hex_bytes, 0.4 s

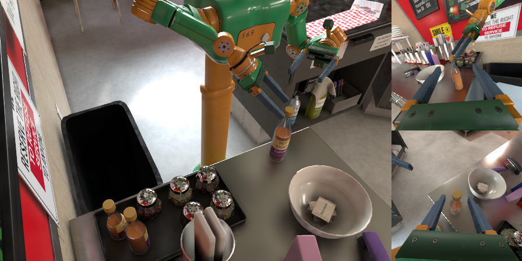R 227 555 606, 71 66 -26, -35 1 -94, 56. L 320 547 736, -61 7 -79, -78 12 61, 80. Camera 760, 0 73 68, 100 1 0

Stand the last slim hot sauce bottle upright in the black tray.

81480C9B38008008004C77FC7F77FD800800800000
